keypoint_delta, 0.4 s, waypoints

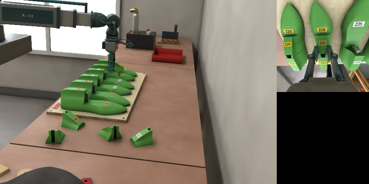R -114 416 1532, 0 100 1, -15 0 -99, 26. Camera 493, 2 33 94, 100 -5 0

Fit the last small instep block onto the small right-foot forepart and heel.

R500502501503501519497500477
